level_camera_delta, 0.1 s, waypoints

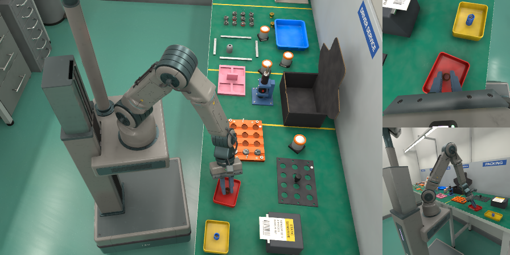R 140 1203 569, 11 87 -48, -98 0 -21, 18. Base. Camera 1229, 0 82 58, 100 0 0

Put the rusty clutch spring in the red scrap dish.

R499503500500500501482 B500500500
